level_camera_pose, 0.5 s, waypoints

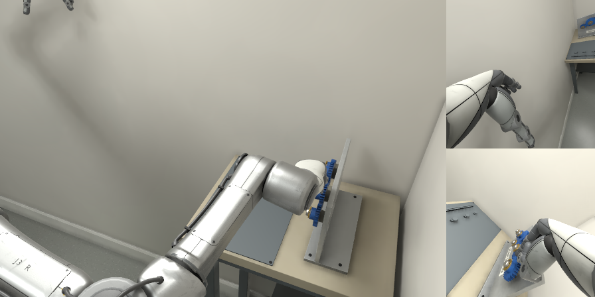R 196 588 631, 29 93 23, 31 -32 90, 0, tips 23 49 87, 18 54 135, 7 47 81, -11 43 73. L -526 307 1157, 0 100 0, -87 0 -50, 104, tips 9 10 133, 25 -112 135, 6 -113 135, -11 -113 131. Base. Camera 758, 0 58 81, 100 0 0
R549647408529593523531468590000t500500500i500500500m500500500r500500500 L369577539500600500413500450104t500500500i500500500m500500500r500500500 B500500500

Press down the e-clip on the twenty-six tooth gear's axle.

R551653407529593524531467589000t500499500i500498499r500500498
